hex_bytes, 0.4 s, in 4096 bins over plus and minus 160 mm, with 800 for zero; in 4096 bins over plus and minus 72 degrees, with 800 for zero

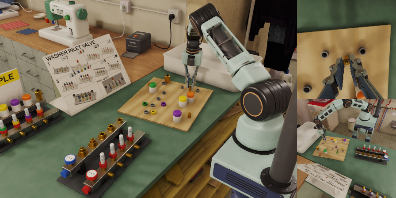R 213 711 1320, 1 100 0, 96 -1 -29, 14. Base. Camera 765, -1 52 86, 100 1 0

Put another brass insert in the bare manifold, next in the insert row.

5E3703612800800800FFF800800800
